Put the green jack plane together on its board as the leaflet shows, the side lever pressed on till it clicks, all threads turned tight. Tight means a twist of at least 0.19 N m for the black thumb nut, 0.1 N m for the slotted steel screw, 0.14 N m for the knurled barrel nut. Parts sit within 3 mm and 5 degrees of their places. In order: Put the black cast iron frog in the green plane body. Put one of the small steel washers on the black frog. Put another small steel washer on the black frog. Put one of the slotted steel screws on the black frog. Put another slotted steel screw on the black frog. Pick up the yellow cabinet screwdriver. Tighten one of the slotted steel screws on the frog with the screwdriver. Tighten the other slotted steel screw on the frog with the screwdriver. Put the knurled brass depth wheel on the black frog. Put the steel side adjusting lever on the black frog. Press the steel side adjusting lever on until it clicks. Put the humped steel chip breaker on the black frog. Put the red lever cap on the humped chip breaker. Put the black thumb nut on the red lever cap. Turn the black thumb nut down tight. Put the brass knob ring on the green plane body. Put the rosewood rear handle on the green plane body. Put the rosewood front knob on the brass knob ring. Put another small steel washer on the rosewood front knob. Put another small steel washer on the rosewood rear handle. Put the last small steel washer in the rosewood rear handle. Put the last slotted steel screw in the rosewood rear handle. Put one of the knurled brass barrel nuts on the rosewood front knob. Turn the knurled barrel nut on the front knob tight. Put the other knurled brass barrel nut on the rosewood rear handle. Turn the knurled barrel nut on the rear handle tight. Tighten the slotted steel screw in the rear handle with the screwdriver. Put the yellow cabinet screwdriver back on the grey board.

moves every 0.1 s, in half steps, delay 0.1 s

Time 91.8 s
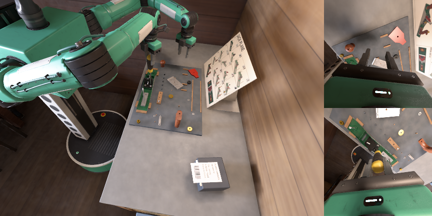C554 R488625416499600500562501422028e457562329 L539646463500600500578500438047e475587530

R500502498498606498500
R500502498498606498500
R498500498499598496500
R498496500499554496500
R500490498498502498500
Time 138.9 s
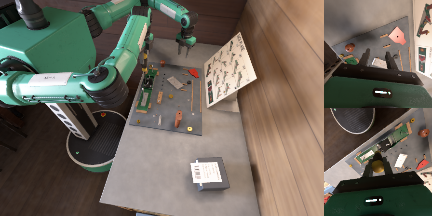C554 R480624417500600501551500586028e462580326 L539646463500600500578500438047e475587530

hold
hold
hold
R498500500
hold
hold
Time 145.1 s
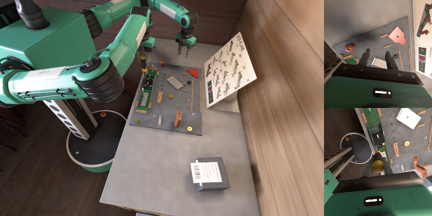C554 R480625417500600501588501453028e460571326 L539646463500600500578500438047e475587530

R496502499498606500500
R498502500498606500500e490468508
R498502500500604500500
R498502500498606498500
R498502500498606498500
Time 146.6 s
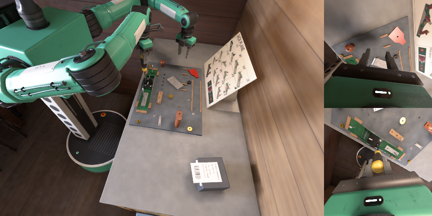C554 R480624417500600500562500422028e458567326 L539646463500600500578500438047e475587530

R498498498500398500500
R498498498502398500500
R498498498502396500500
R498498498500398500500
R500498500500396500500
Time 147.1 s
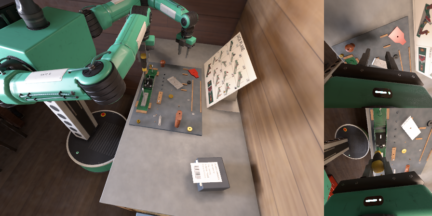C554 R480624417500600501600500508028e461575325 L539646463500600500578500438047e475587530

R498498500500396500500
R498498500500396500500
R498500500500396500500
R498500500500404500500
R496502499500442500500
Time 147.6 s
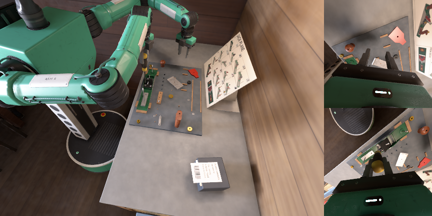C554 R481624417500600501548499588028e462581326 L539646463500600500578500438047e475587530

R496504499500480500500
hold
hold
hold
R497500497500504498500
R497500497500512498500
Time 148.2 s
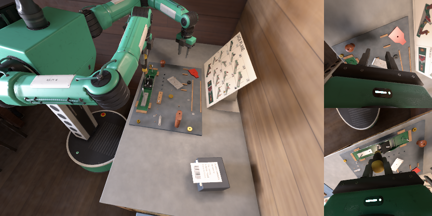C554 R480625417500600501533499594028e463583326 L539646463500600500578500438047e475587530

R498500498500546500500
R498500498500580500500
R497500497500596500500e495478497
R496500499498604500500
R496500499498606500500
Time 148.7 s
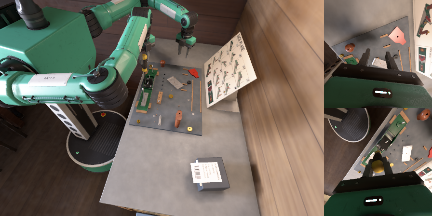C554 R480625417499600501582500557028e462580325 L539646463500600500578500438047e475587530

R496500499498604500500
R494500499500604498500
R494502499500606498500
R496502499500606500500
R498502500498606500500
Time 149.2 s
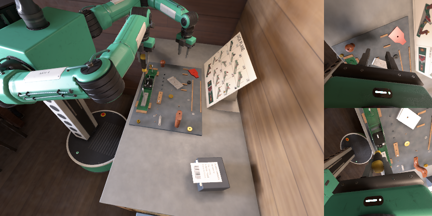C554 R480625417500600501592500462028e460573325 L539646463500600500578500438047e475587530

R498502500498604500500
R496502499498604500500
R497502497500606498500
R497502497500606500500e488466508
R498502500498606500500
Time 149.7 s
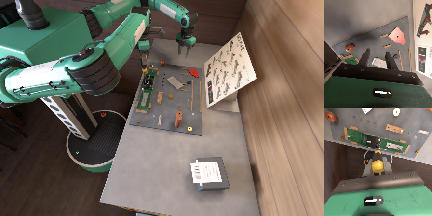C554 R480625417500600501518501402028e458566326 L539646463500600500578500438047e475587530

R498502500498598500500
R498496500498554500500
R498492498498504500500
R497490497498452500500
R497494497498414500500
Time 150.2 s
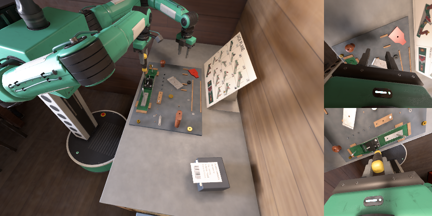C554 R480625417500600500471500404028e456560328 L540646463500600500578500438047e475587530

R497498497500398500500
R497498497502396500500
R497496497502396500500
R498496498500396500500
R498498500500398500500
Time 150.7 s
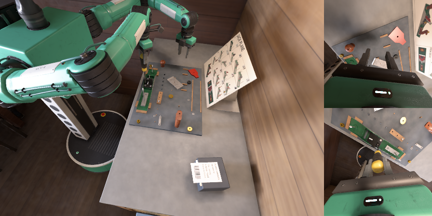C554 R480624417500600500570500429028e459569326 L539646463500600500578500438047e475587530

R498498500500398500500
R498498498500396500500
R498498498502396500500
R498498500502396500500
R498498498500396500500
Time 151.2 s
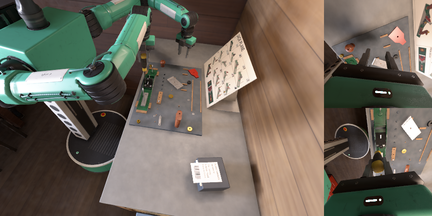C554 R480624417500600501598500519028e461577326 L539646463500600500578500438047e475587530

R498498500500398500500
R498498500500398500500
R498500500500396500500
R498500500500404498500
R496502499500440500500
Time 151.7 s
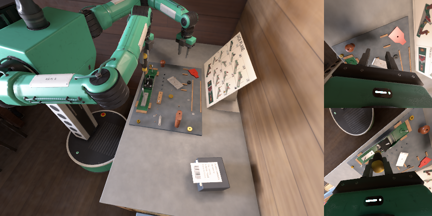C554 R481624417500600501541499591028e463583326 L539646463500600500578500438047e475587530

R496504499500480500500
hold
hold
hold
R498494498
R498488498
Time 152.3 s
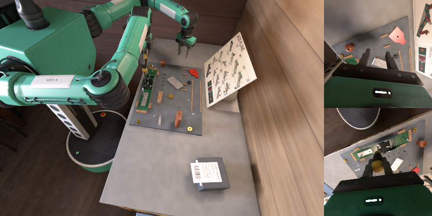C554 R481624417500600500532500595028e463583326 L539646463500600500578500438047e475587530

R496486499
hold
hold
hold
hold
R498504498502492500500
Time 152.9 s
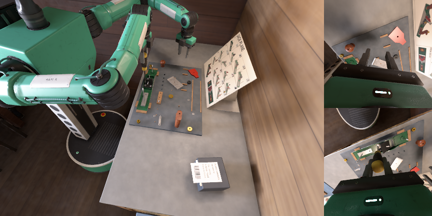C554 R481623417500600501532500595028e463582327 L539646463500600500578500438047e475587530

R497508497502486500500
R497508497500490500500
R498506498
hold
hold
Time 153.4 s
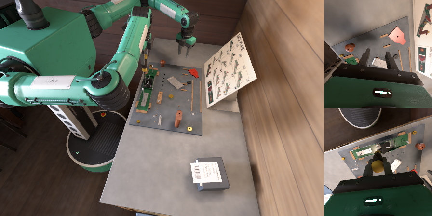C554 R481624417500600501526499597028e463584326 L539646463500600500578500438047e475587530

hold
R497502497500490500500
R497502497500486500500
R497502497500506500500
R497502497500526500500
R497502497500506500500
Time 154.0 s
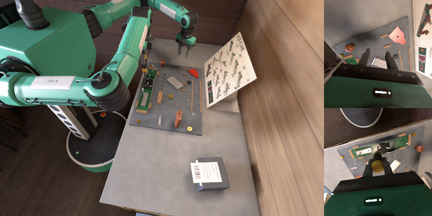C554 R481624417500600501523499597028e463584326 L539646463500600500578500438047e475587530

R498502498498480500500
R498502498498496500500
R498502500498524500500
R498502500500514500500
R498502500500492500500
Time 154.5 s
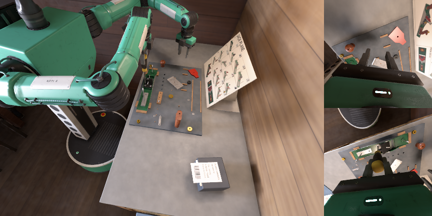C554 R481624417500600501530499595028e463584326 L539646463500600500578500438047e475587530

R498502500500490500500
hold
hold
R496494499
R496488499
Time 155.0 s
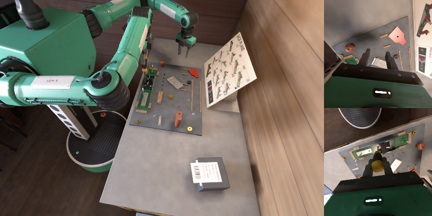C554 R481624417499600501526499597028e463584326 L539646463500600500578500438047e475587530

R496488499
hold
hold
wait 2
R498502500500504498500
R498506500500508498500
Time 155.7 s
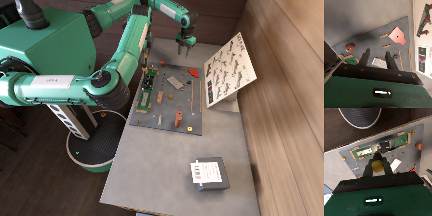C554 R481623417499600501527499596028e463583326 L539646463500600500578500438047e475587530

R498506500
R498504500
hold
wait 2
R496502499500490500500
R496502499500486500500
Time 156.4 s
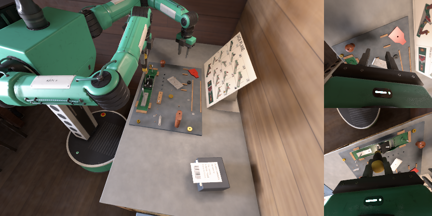C554 R481624417500600501530499596028e463583326 L539646463500600500578500438047e475587530

R496502499500506500500
R498502500500526500500
R498502500500504500500
R498502500500480500500
R498502500500496500500
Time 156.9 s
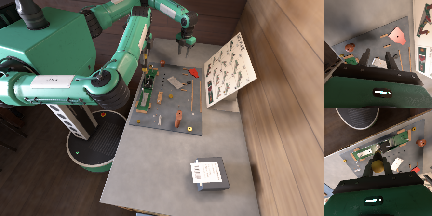C554 R481624417500600501531499595028e463583327 L539646463500600500578500438047e475587530

R497502497500522500500
R497502495500514500500
R497502495500492500500
R497502495500490500500
hold
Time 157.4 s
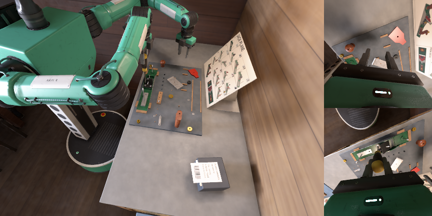C554 R481624417500600501530499595028e463584326 L539646463500600500578500438047e475587530

hold
hold
R497494497
R497488497
R498488500
hold
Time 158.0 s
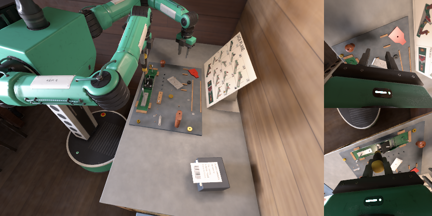C554 R481623417500600501530499595028e463583326 L539646463500600500578500438047e475587530

hold
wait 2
R497502497
R495506497
R497508497
R498504500
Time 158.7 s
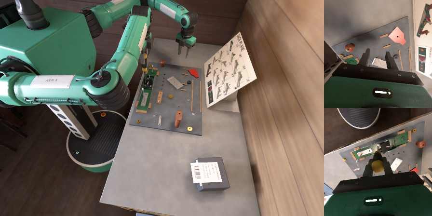C554 R480624417500600501530499595028e463583326 L539646463500600500578500438047e475587530

R498502500
hold
hold
R496500499500490500500
R496500499500484500500
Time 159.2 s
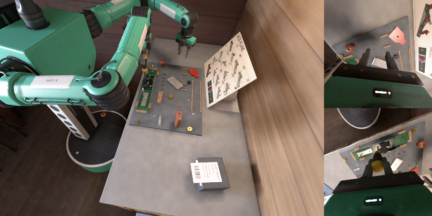C554 R480624417500600501529499596028e463583326 L539646463500600500578500438047e475587530

R497500497500506500500
R497500495500526500500
R497500495500504500500
R497500497500478500500
R498500500500496500500
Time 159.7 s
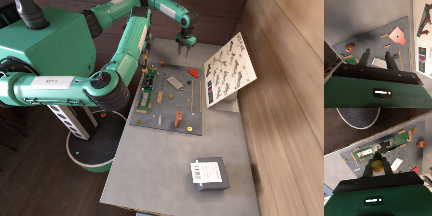C554 R480624416500600501528499596028e463584325 L539646463500600500578500438047e475587530

R498500500500522500500
R498500502500514500500
R498500502500494500500
R498500502500490500500
hold
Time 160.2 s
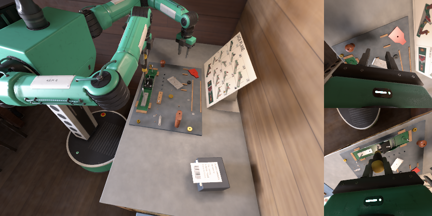C554 R481624417500600500530500595028e463583326 L539646463500600500578500438047e475587530

hold
R498494500
R498488500
R496488499
hold
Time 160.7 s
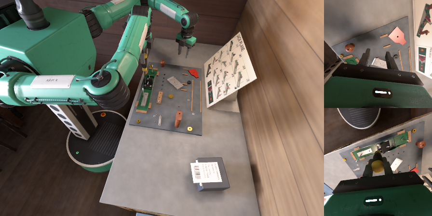C554 R481623417500600501530499595028e463583326 L539646463500600500578500438047e475587530

R496496499
hold
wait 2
R497502497500510500500
R497506497500520500500
R498508498500516500500
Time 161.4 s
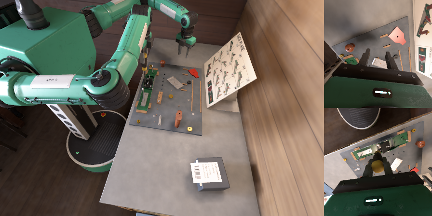C554 R480624417500600501535500594028e463583326 L539646463500600500578500438047e475587530

R498506500
hold
hold
hold
R498500500500490498500
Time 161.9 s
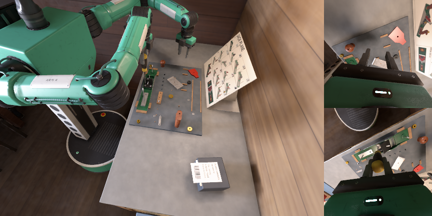C554 R481624417500600500539500592028e463583326 L539646463500600500578500438047e475587530

R498502502500486498500
R498502502500506500500
R498502500502524500500
R498502502502504498500
R498502502502480498500
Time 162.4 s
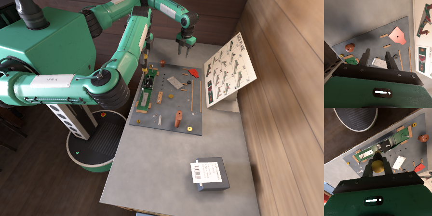C554 R481624417499600500543500590028e463583327 L539646463500600500578500438047e475587530

R498502502502496498500
R498502498502522498500
R498502498502512498500
R498502498502492498500
hold
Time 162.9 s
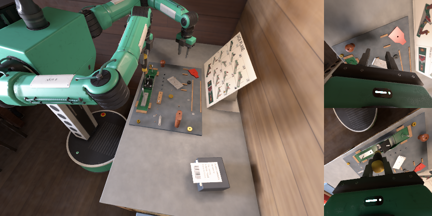C554 R481624417500600500542500591028e463583327 L539646463500600500578500438047e475587530

R498502500502496500500
hold
R496502499500498498500
hold
hold
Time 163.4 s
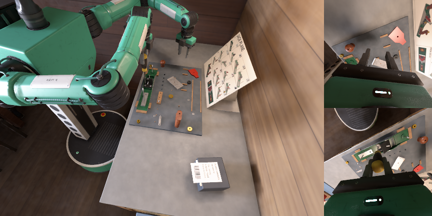C554 R480624417500600500539500592028e463583326 L539646463500600500578500438047e475587530

R498494498
R498488498
R498488500
hold
hold
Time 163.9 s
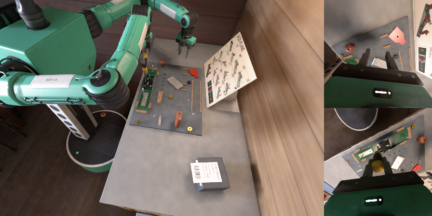C554 R481623417500600501539499592028e463582326 L539646463500600500578500438047e475587530

hold
R497498497
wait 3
R498502502500498500500
R498506502502494500500
R498506502
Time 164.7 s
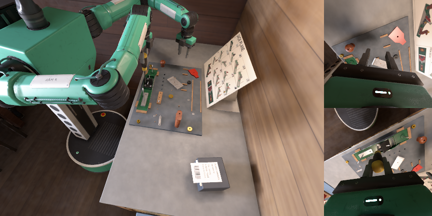C554 R481624417500600501538499593028e463583326 L539646463500600500578500438047e475587530

R496504499
hold
hold
hold
R497500495500490502500
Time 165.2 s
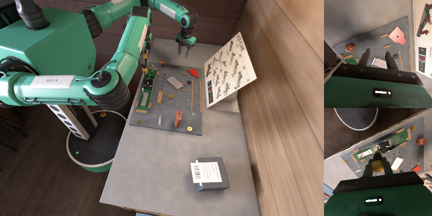C554 R480624417500600501536499593028e463583326 L539646463500600500578500438047e475587530

R497500493500486502500
R495500493498506502500
R495500495498526500500
R497500495498504500500
R497500495498478500500
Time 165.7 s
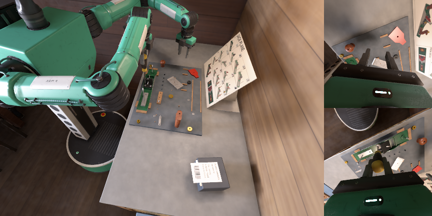C554 R480625417500600502540498591028e463584325 L539646463500600500578500438047e475587530

R497500497498496500500
R498498500498524502500
R498498500498514502500
R496498501498492500500
R496498499498488500500
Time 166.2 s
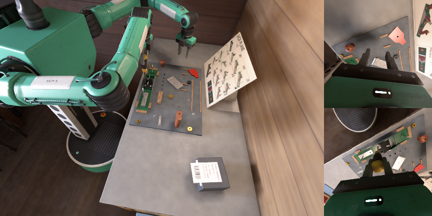C554 R481625417499600501540499592028e463584326 L539646463500600500578500438047e475587530

hold
R498498498500500500500
hold
hold
R496498499498504500500
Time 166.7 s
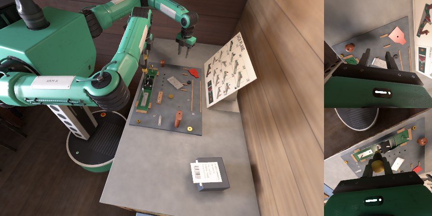C554 R481625417499600501536499593028e463584326 L539646463500600500578500438047e475587530

R496500499498514500500
R497500497500546500500
R497500497500578500500
R497500497500596500500
R496500499498602500500e496478501
